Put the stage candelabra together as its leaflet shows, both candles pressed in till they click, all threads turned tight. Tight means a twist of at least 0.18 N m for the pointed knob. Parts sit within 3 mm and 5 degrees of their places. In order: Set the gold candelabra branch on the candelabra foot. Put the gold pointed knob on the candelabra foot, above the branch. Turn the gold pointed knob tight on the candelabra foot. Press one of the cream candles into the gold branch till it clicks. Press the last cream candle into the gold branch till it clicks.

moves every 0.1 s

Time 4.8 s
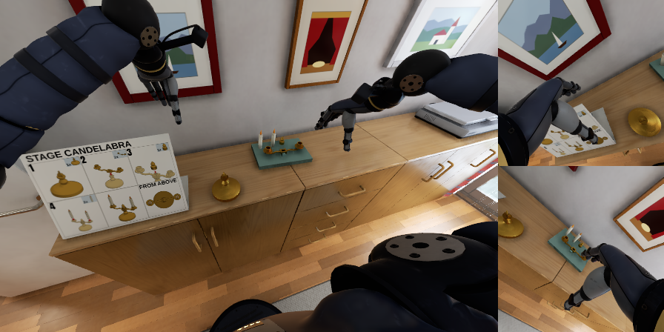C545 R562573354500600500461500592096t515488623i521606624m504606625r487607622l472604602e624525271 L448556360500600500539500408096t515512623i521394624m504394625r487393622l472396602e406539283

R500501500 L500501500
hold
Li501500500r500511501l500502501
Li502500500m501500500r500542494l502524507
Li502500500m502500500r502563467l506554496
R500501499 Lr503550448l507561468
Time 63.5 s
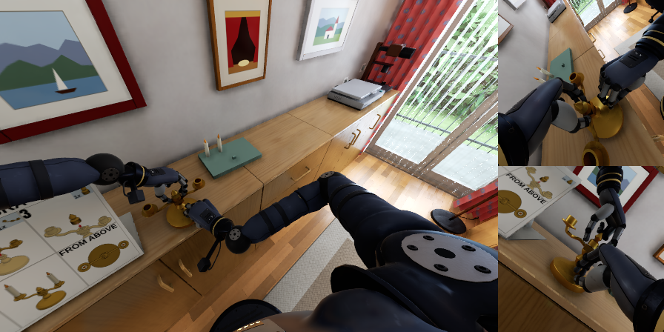C545 R451639323447576539439435545002t515539624i523556625m507556625r490540566l479539560e569600324 L440620332500600500434500425032t515477624i524429625m507430625r490459566l478460558e386537256

L506502500500481500500e506478499
L505502498499480499500e505483498
Rt500481503 L505504497499480500500e498496495
L504504497499480500500e490510492
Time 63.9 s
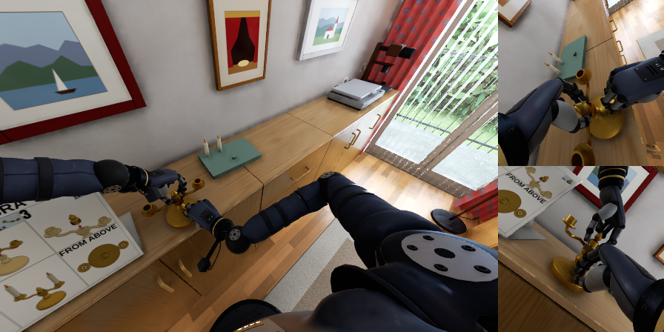C545 R450639323447576539440435545001t515539624i523556625m507556625r490540566l479539560e568600324 L440620331500600500457500410032t515477624i524429625m507430625r490459566l479461560e393525259

L502504498499479500500e483520489
L500503500500479500500e482525489
L501503500500480500500e483525489
L501502500500477501500e487523492
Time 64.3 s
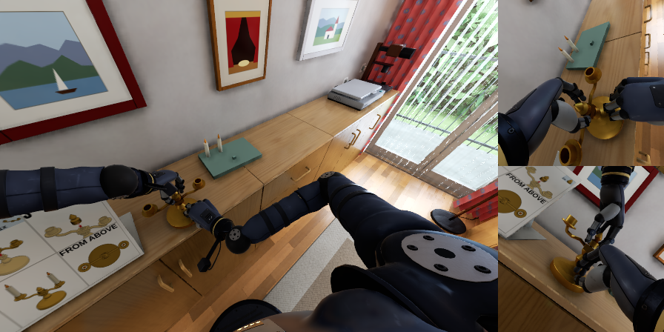C545 R451639323448576539439435545002t515539624i523556625m507556625r490540566l479539560e569600324 L440620331501600500487500401032t515477624i524429625m507430625r490459566l479461560e388534258

L501502501500465501500
L502502501499452500500
L502502501499446500500e516508522
L502502502500445501500
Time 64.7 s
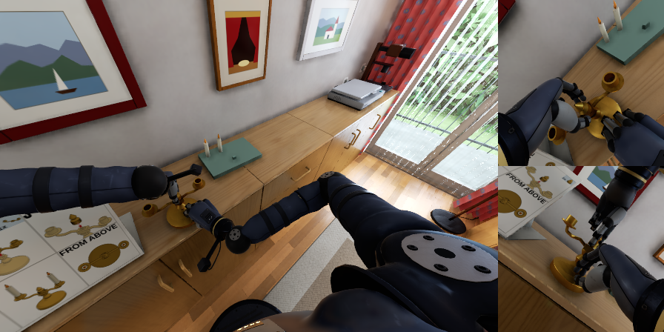C545 R451639323448576539439435545002t515539624i523556625m507556625r490540566l479539560e569600324 L439620331501600501554500416032t515477624i524429625m507430625r490459566l479461560e394539267

L502502502500445501500e522510524
L502502502499445500500
Rt500481504 L501502502499445500500e520508517
L501502501499445500500
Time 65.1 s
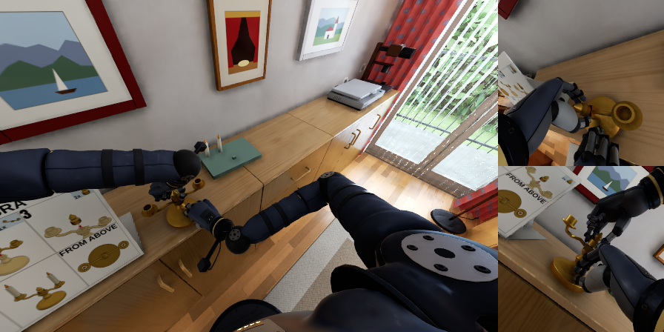C545 R451639323447576539439435545002t515539624i523556625m507556625r490540566l479539560e569600324 L440620331501600501598500481032t515477624i524429625m507430625r490459566l479461560e409543280

L501501502499445500500e514515511
L501502501499450500500
L501502501499470500500
hold
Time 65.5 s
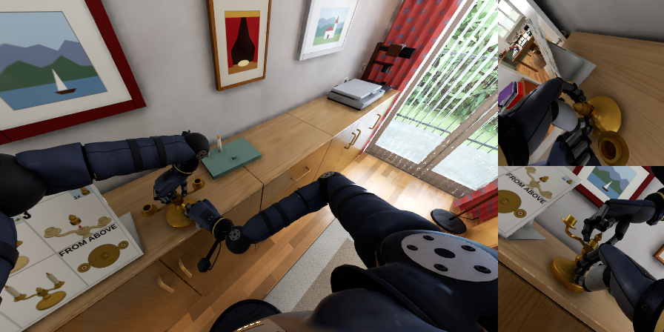C545 R451639323447576539439435545001t515539624i523556625m507556625r490540566l479539560e569600324 L440620331500600500593500537032t515477624i524429625m507430625r490459566l479461560e417549285

L500501501500499500500
hold
Lt500495500i500505500m500505500
hold
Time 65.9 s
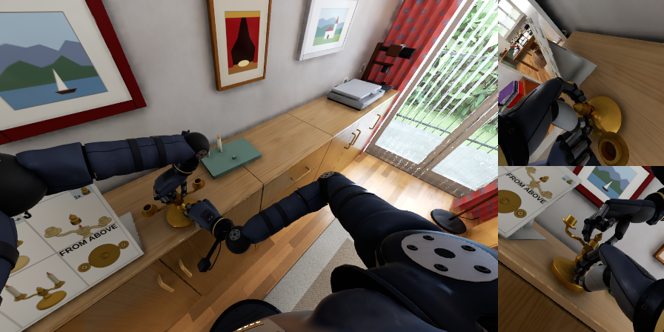C545 R451639323447576539439435545001t515539624i523556625m507556625r490540566l479539560e569600324 L440620331500600500593500537027t515474624i524432626m507433625r490459566l479461560e417549286

Lt500495500i500505500m500505500
L501502501500501500500t500499500i500501500m500501500
L501502501500503500500t501489497i499505498m500504498r500500498l500500498
L500502501500508500500t501484495i499507498m499507497r500500497
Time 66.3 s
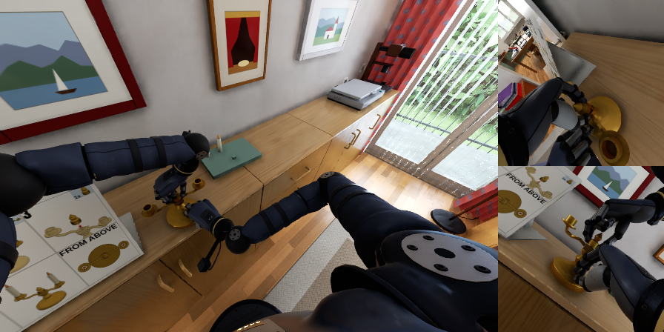C545 R451639323447576539439435545001t515539624i523556625m507556625r490540566l479539560e569600324 L440620331500600501594500534020t516471624i523436625m507435625r491459565l479461559e417549286

L500502502500514500500t500492498i500503499m500504499l501500497
Rt499480503 L500501502500525500500t500491498i500503500m500504499r499500497e477489486
L500501501500537500500t500490497i499503499m500505498r499500497l501499497
L500502501500546500500t500488497i499503499m500506498
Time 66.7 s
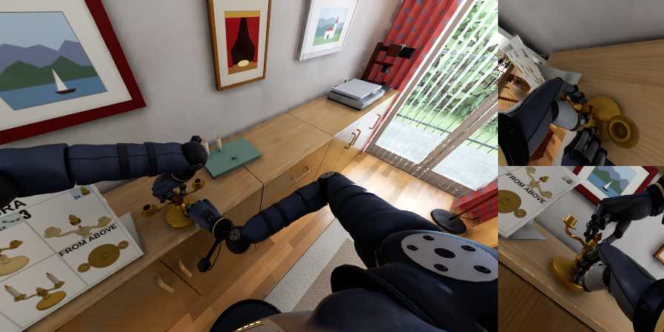C545 R450639323447576539440435545001t515539624i523556625m507556625r490540566l479539560e568600324 L440620331500600501600500491018t517470624i523438625m506436625r490459562l479461555e413545283

L500502501500552500500t499488496r500500497l500500498e459486470
L499501500500555501500t498485496i500505499m500507498l500500498
Rt499480503 L499502500500555501500r500499497l500500498e453490459
L499502501500555500500t498486496i500504499r500499497l500499498
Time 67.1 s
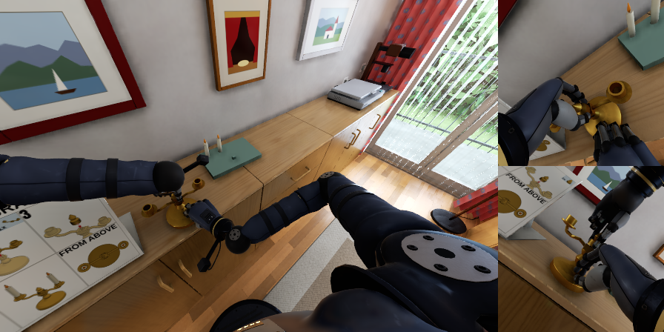C545 R450639323447576539440435545001t515539624i523556625m507556625r490540566l479539560e568600324 L440620331500600500563500422018t517470624i524439625m506437625r490459558l479460553e401539273

L499502501500555500500t497487496i500503499m500505498e453498451
L498502501500554500500t497489497i500501500r500499498l500499499
L499502501500551500500t496491498m500504499l500499499e469497459
L499502501500540500500t496492498i499501500m500504499r500499499
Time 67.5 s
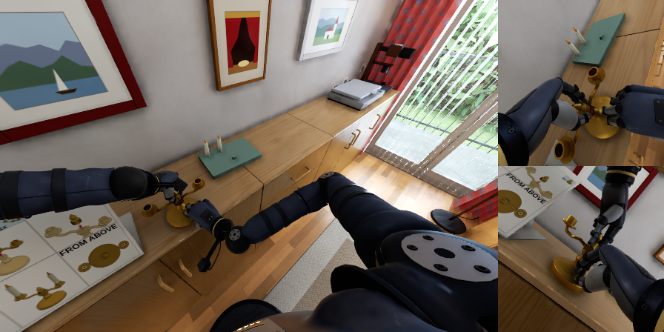C545 R451639323447576539439435545001t515539624i523556625m507556625r490540566l479539560e569600324 L440620331500600500492500400019t517470624i524438625m507436625r490458556l478459551e389536260

L499503501500529500500t496493498m500503499r500499499l500499499e489491480
L501504501499523499500t495494498e496487488
L501504500499522499500t495495499i500501500r500499500
L501503501500521499500r500500501l501500501e493501490
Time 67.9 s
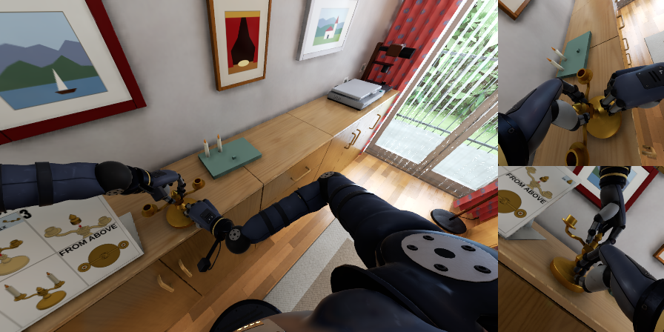C545 R450639323447576539440435545002t515539624i523556625m507556625r490540566l479539560e569600324 L440620331500600499457499410020t515471624i524437625m507436625r490457556l478458551e389530258

L501502502501521500500e485517487
L501502502501522500500l501501501
L501502502500522500500t497495498i500500499m499502499r500500501l500501501
L500502502500523500500t498496499r500501502l500501502
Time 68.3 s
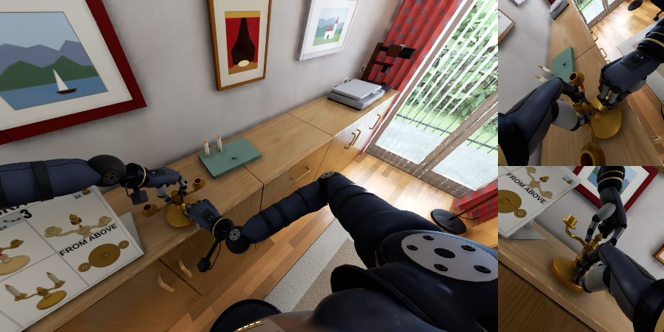C545 R451639323447576539439435545002t515539624i523556625m507556625r490540566l479539560e569600324 L440620331499600500430500428020t515471624i524437625m506436625r490458557l478459552e387536256

L500502502500525500500m500501500
L500501502500532499500t498493498i500502500m500503499e492542498
L501501502500540499500t499489497i499505499m500505498r499500500
L502502501499547499500t501491497i499507498r499499498l500499499
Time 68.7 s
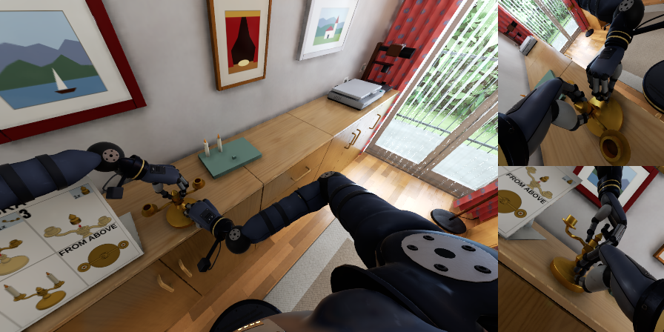C545 R451639323447576539439435545002t515539624i523556625m507556625r490540566l479539560e569600324 L439620331500600501404500472018t513469624i524435625m506437625r490458559l478459553e385549258

L502502501499551500500i499508498l500499498e520528528
L502501501500554500500t502492498m500504499r500499498
Rt500481503 L501501500500555500500t502493499i499507499e534512536
L501501500500556501500t502494499i499506499m500503500
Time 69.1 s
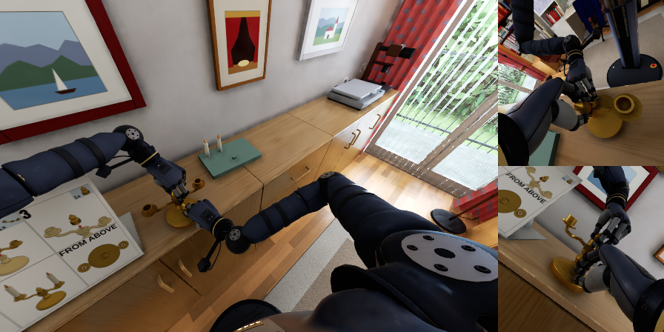C545 R451639323447576539439435545002t515539623i523556625m507556625r490540566l479539560e569600324 L440620332501600501413500549018t514469624i524435626m506437625r490457557l478458552e397556272

L500501500500556501500t502494499m500502500
L500502499500555501500t501496499i499504499m500502499e537503527
Rt499481504 L499502500500555501500m500501499r500500501l501500501
L499501500500555502500t501498500i499503499r500501502l501501502e526495516
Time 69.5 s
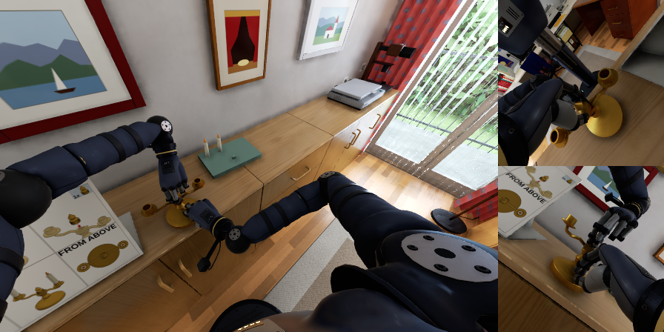C545 R450639323447576539440435545001t515539624i523556625m507556625r490540566l479539560e568600324 L440620331501600501476499597019t514470624i524435626m506437625r490457557l478458552e414556284

L499501500500555502500i499504499
L499501501500541501500i499505499r500501502l500501502
L499502501499519501500t502497499
hold
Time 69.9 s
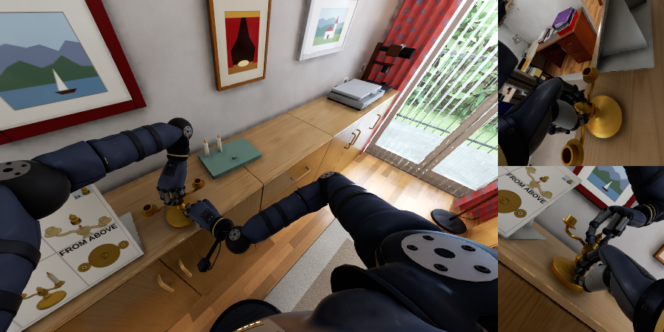C545 R450639323447576539440435545001t515539624i523556625m507556625r490540566l479539560e568600324 L440620331500600500524500597020t514471624i523435626m506437625r490459560l478460554e421554288

Lt502497499i500503499m500501500r500500501
Li500504499
L499502502501498500500t501498500i500502500
L499502502501496500500t500501500i499500500m500500499r500500499
L499502501501481500500t500502500i500499500m500498500
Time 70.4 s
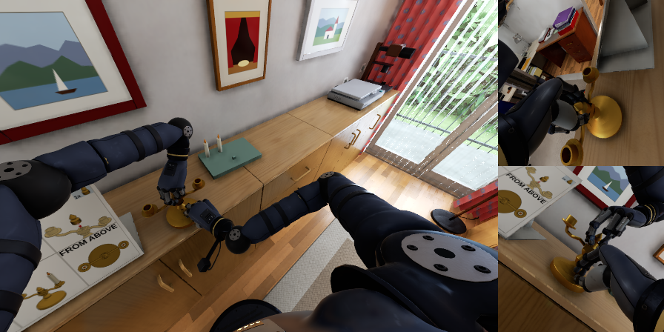C545 R451639323447576539439435545001t515539624i523556625m507556625r490540566l479539560e569600324 L440620331500600500522500598021t514471624i524435626m506436625r490459560l478460554e421554288

Rt500480503 L500502501501461500500t500503500i500497500m500497500e480507491
L500502501500449499500t500504500i500496500m500496500
L500502501500445499500t500504500i500495500m500496500r500500502l500500501e466509482
L500502500500444500500t501503500i500497499r500502503l501501503
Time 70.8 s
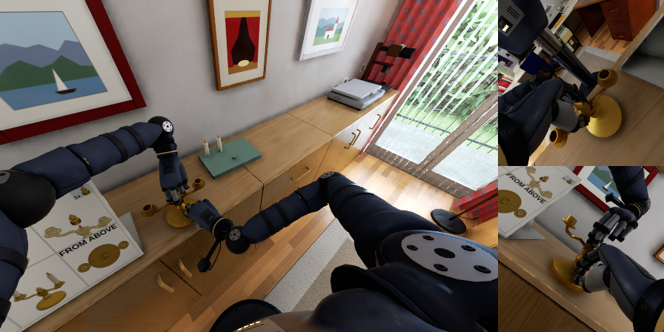C545 R451639323447576539439435545002t515539624i523556625m507556625r490540566l479539560e569600324 L440620331500600500457500590030t514475624i523430626m506431625r490459560l478460555e413557284

L500502500501444500500t501501500i500499499r500502503l501502503e454506470
L501502500501444499500r500501503l501501503
L501500500501444499500e453500458
L501500500500444499500r500500502
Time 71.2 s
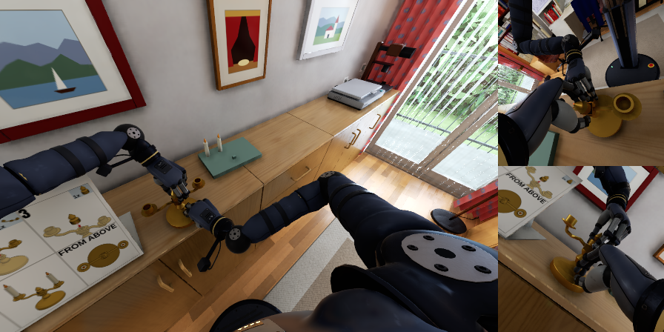C545 R451639323447576539439435545002t515539624i523556625m507556625r490540566l479539560e569600324 L440620331499600500405499531032t515477624i523430625m506430625r490460564l479461558e396556271

Re479502501 L501501500500444499500r500500502l500500501e463493457
Rt500482504 L501501500501447499500
Rt500482504 L502500501501452499500r500499501e478484467
L503500501500457499500e488476478
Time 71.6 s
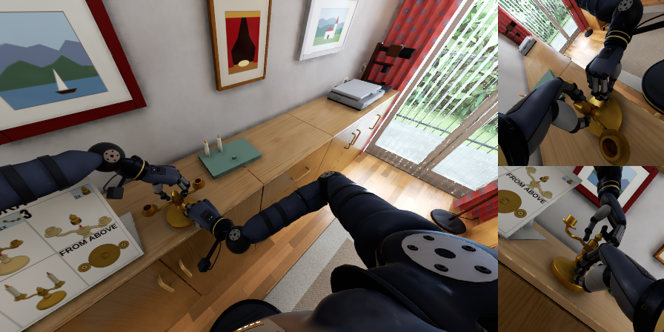C545 R451639323447576539439435545001t515539624i523556625m507556625r490540566l479539560e569600324 L439620331499600500410500456032t515477624i523430625m506430625r490460566l479461559e385548258

L504500501500467499500
L505500501500476500500
L505502500500480500500e500484494
L505502500500481500500
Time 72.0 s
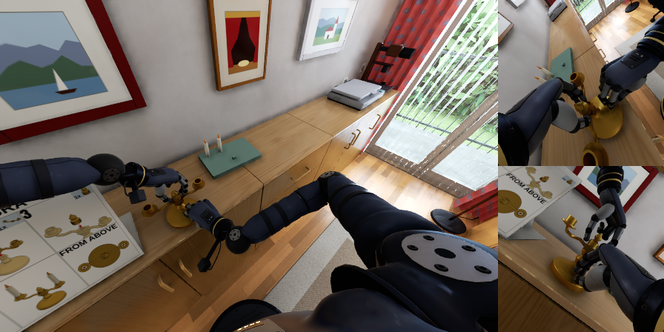C545 R451639323447576539439435545001t515539624i523556625m507556625r490540566l479539560e569600324 L439620332500600500435500424032t515477624i523430625m506430625r490460566l479461559e388534257

L505502499499480499500e504485497
L505503497499480500500e499494495
L504504497499480501500e491507492
L503504498500479500500e483520489
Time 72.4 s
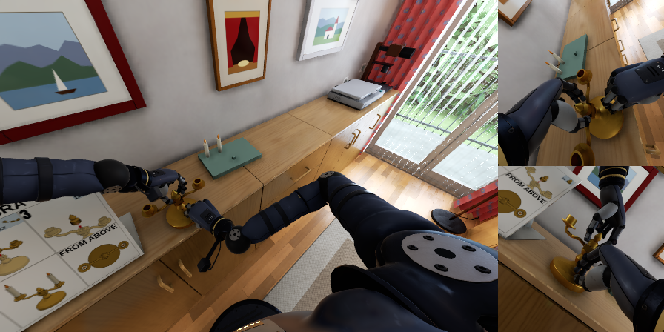C545 R450639323447576539440435545001t515540624i523556625m507556625r490540566l479539560e568600324 L440620331500600499458499409032t515477624i523430625m506430625r490460566l479461559e392526258

Rt499481503 L501504499500479500500e483522489
L500503500500479500500e488516492
L501503501500478500500
Rt500481503 L502503501500468500500
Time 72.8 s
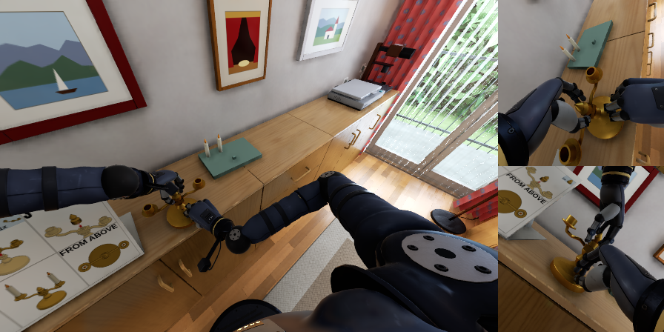C545 R451639323448576539439435545001t515539624i523556625m507556625r490540566l479539560e569600324 L440620331501600501490501401032t515477624i523430625m506430625r490460566l479461559e389533259

L502502501499454501500e505511512
L501502501499447501500e516505521
L502502502500445500500
L502501503500445500500e521510523
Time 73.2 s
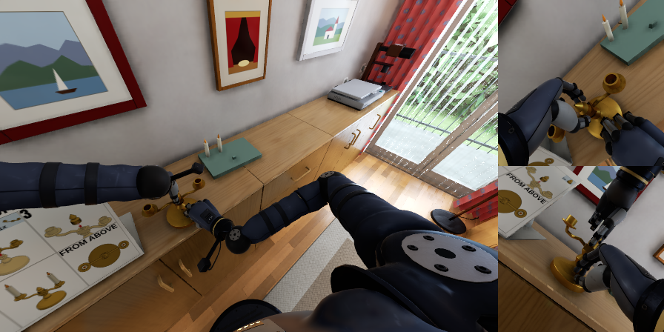C545 R451639323448576539439435545001t515539624i523556625m507556625r490540566l479539560e569600324 L439620331501600501559500419032t515477624i523430625m506430625r490460566l479461559e399536270

L501502502499445500500
L501502501499445500500e519514518
L501502501499445500500
Rt500480503 L501501502499445500500
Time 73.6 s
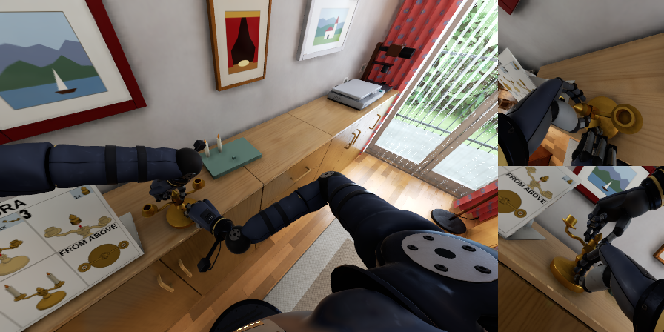C545 R451639323448576539439435545001t515539624i523556625m507556625r490540566l479539560e569600324 L439620331501600501599500487032t515477624i523430625m506430625r490460566l479461559e412541282

L501502502499447500500e509518508
L501502501499465500500
hold
L501502500
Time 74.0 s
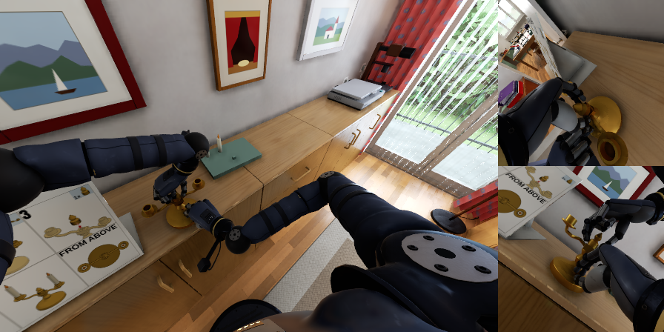C545 R451639323447576539439435545002t515539623i523556625m507556625r490540566l479539560e569600324 L439620331500600500593500538032t515477624i523430625m506430625r490460566l479461559e418546286

hold
Lt500497500i500502500m500503500
Rt500481504 Lt500495500i500504500m500505500
Lm500505500
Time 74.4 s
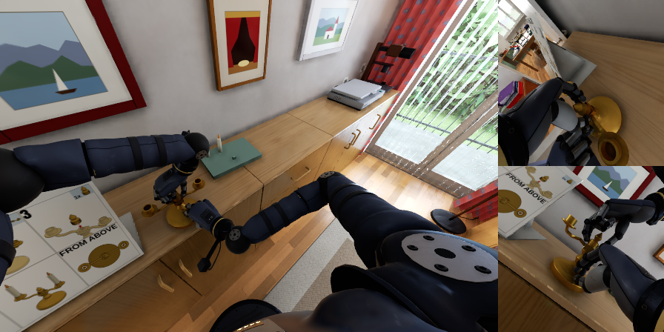C545 R451639323447576539439435545002t515539623i523556625m507556625r490540566l479539560e569600324 L440620331500600500593500537027t515474624i523431625m506433625r490460566l479461559e418546286

L501501501500501500500t500496500i500504500m500504500
L501502501500503500500t500501500i500504500
L501502501500507500500t501492498i500502499m500504498r500500499
L501502501500512500500t501486496i499504499m500506497r500500497l501500497
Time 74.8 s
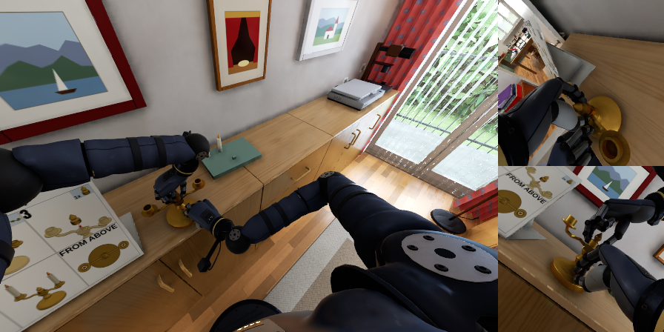C545 R451639323447576539439435545001t515539624i523556625m507556625r490540566l479539560e569600324 L440620331500600500595500532022t515472624i523436625m506436625r490460566l479461559e418546286

L501501502500522500500t501490497i500501499m500504498
L500501502500534500500i500502499m500505498r500500497
L499501501500544500500t499490497i500503499m500506498r500500497l501500497e466484477
L499501500500551500500t499487496m500507497
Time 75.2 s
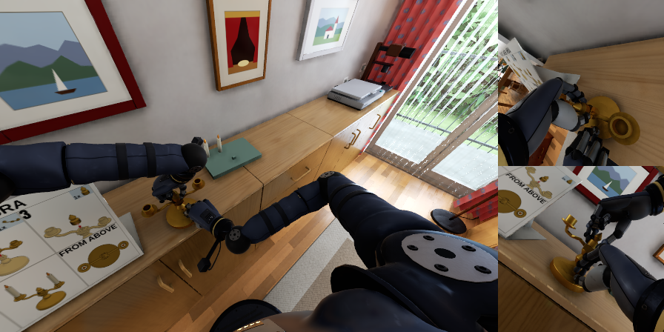C545 R451639323447576539440435545001t515539624i523556625m507556625r490540566l479539560e568600324 L440620331500600501599500486019t517471624i523437624m506436625r490460562l479461556e412541282

L500501501500554500500t499484495i499504499m500507497r500500497
L499501501500555500500t499482494i499504499m499508497r500500497l500499498e454490461
Rt499481503 L499501501500555500500t499481494
Rt499481503 L499501501500555500500t498482494r500499498l500499498e453497452
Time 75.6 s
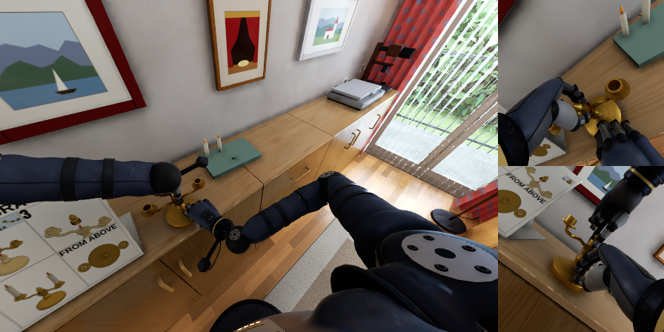C545 R450639323447576539440435545001t515539624i523556625m507556625r490540566l479539560e568600324 L440620331500600500558500418018t517470624i523438624m506437624r491460559l479460553e399536271

L499501501500555500500m500507497l500499499
L499501501500554500500t497484495r499499498e466497457
L499501502501542500500t497485495r499499499l500499499
Rt499480503 L499502502501528499500t496486496i500504499e488492480
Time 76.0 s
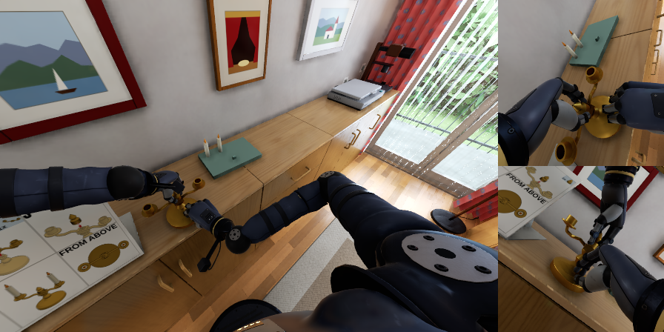C545 R451639323447576539439435545001t515539624i523556625m507556625r490540566l479539560e569599324 L440620331499600500487500401018t517470624i523437624m506437625r490459557l479459552e389533259

L500503501499521499500t496486496i500503499m500507498r500499499l500499499e496487488
L502503500499519499500t496487496r500499499e501484493
L502503500499519499500r500499499e499490493
L502502501500518499500t497488496i500502499m500507497r500499499e491507491
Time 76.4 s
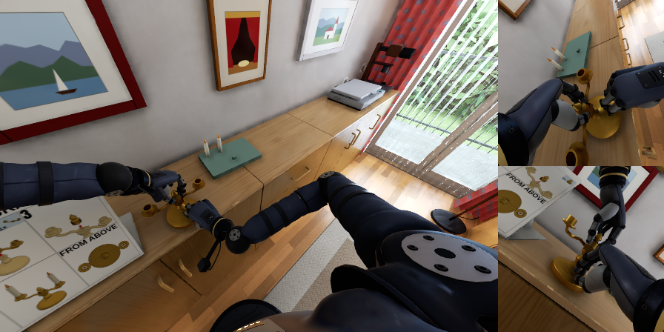C545 R451639323447576539439435545002t515539623i523556625m507556625r490540566l479539560e569600324 L440620331501600499458499409018t516470624i523437624m506436625r490458556l478458551e391527258

L502502503501519500500t497489497i500502500
L502501503500519500500e474543484
Rt500481504 L501501503500520499500t496488496m500506498
L499501503500521499500m500505498
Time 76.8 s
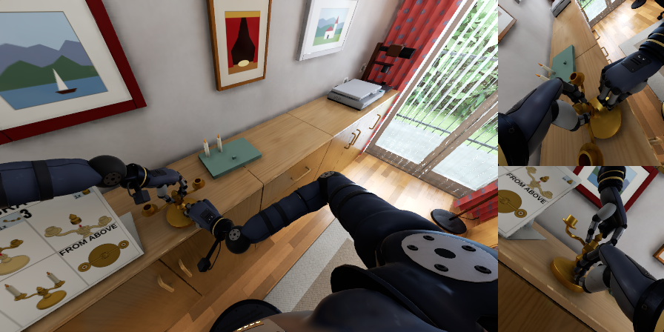C545 R451639323447576539439435545002t514539623i523556625m507556625r490540566l479539560e569600324 L440620331500600500433500426019t516471624i524438624m506437625r490457556l478458551e387536257

L499501503500522500500t496488496i499501499
Rt500482503 L500501503500530500500t495490497
L500501504500538499500e499540506
L500501504500545499500t496488496i500503499m500507497e508533515
